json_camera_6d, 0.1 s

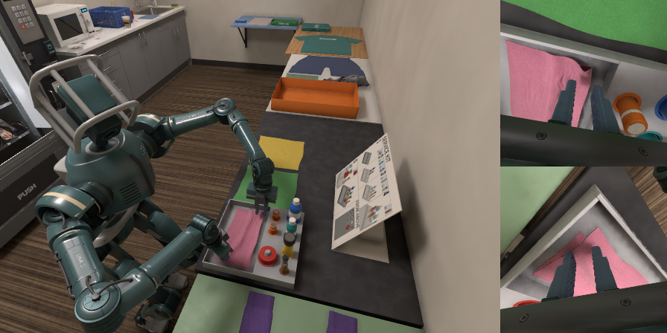R -92 302 932, 20 63 75, -70 -45 56, 22. L 44 177 1063, -2 83 56, 97 15 -20, 21. Base. Camera 863, -2 -77 -64
{"right": {"position": [-0.092, 0.302, 0.932], "rotation": [-0.688, 0.635, -0.351, -0.698, -0.448, 0.558], "gripper": 0.022}, "left": {"position": [0.044, 0.177, 1.063], "rotation": [0.250, -0.536, 0.806, 0.968, 0.153, -0.198], "gripper": 0.021}, "base": [0.000, 0.000, 0.000]}

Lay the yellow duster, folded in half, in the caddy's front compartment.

{"right": {"position": [-0.091, 0.291, 0.922], "rotation": [-0.682, 0.639, -0.356, -0.704, -0.444, 0.554], "gripper": 0.027}, "left": {"position": [0.042, 0.169, 1.057], "rotation": [0.250, -0.536, 0.806, 0.968, 0.153, -0.198], "gripper": 0.024}, "base": [0.000, 0.000, 0.000]}
